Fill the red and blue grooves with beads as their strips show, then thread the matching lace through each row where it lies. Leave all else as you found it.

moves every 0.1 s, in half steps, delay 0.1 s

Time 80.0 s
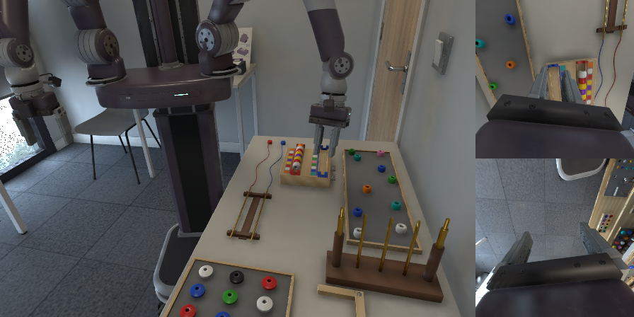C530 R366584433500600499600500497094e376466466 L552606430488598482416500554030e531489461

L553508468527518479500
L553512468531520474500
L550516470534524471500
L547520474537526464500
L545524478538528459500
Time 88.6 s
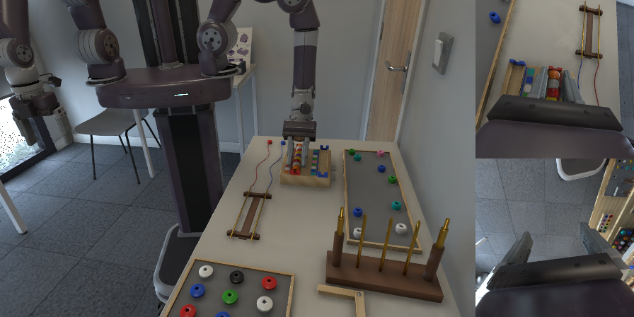C530 R366584433500600499600500497094e376466466 L534617438481571432404500527030e536507480

L528460511539500491500
L541466515548502487500
L552472518546502487500
L555480518538500489500
L554486519530500491500
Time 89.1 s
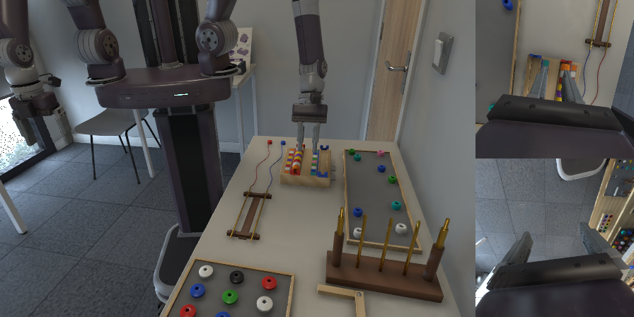C530 R365584433500600499600500497094e376466466 L543607441489591460404500528030e530489473

L555492521524500493500
L557496522522500494500
L560500522524500493500
L564504525525500492500
L567508525527500491500
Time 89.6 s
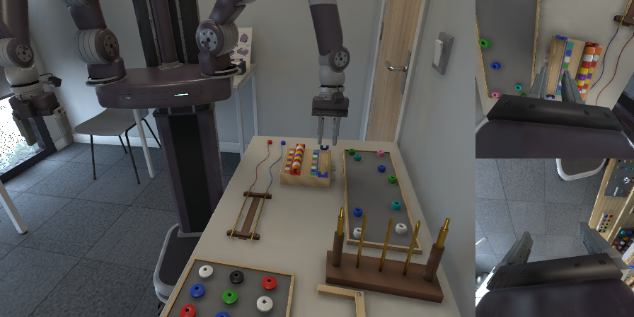C530 R366584433500600499600500497094e376466466 L558605446495598483404500527030e536485468

L568514527532500490500
L566518528539500488500
L560522527549500485500
L558526526559500481500
L551530523559500481500
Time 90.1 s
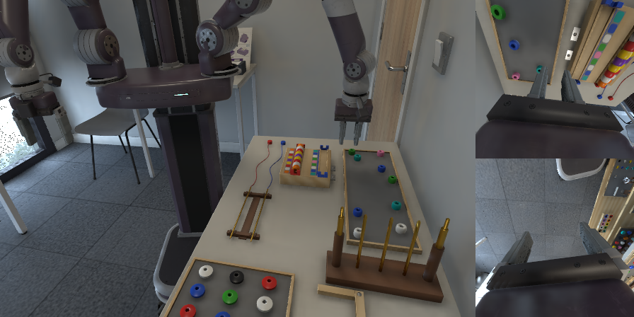C530 R366584433500600499600500497094e376466466 L576610453504599516404499527030e542494461

L539530519548502483500
L524526513532502488500
L510520508
L501512506503500498500
L499504505
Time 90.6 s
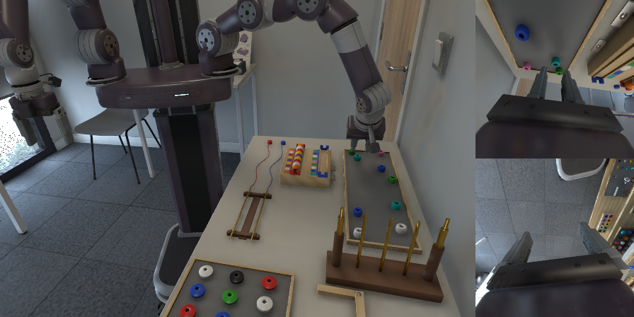C530 R366584433500600499600500497094e376466466 L585617457514586549404500527030e544511451

hold
hold
hold
hold
L499514505
L499530510
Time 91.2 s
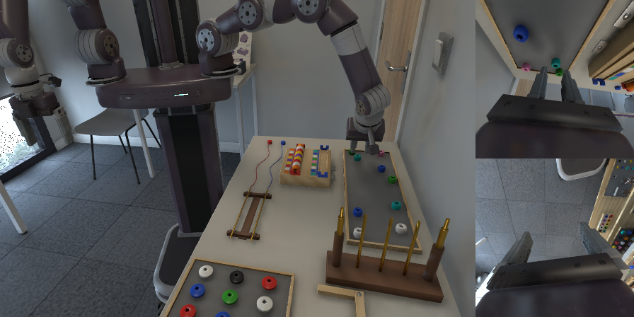C530 R366584433500600499600500497094e376466466 L585618457514586549404500527030e544512451

L501534513
L500530512
L500522507
L499514505
hold
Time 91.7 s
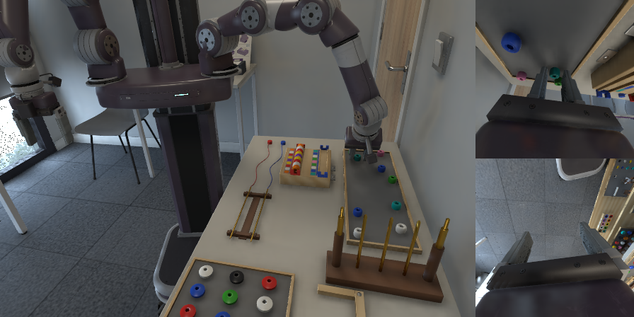C530 R366584433500600499600500497094e376466466 L586626459514586550404500527030e546519451

L498500501500500500488
hold
hold
hold
L499494503
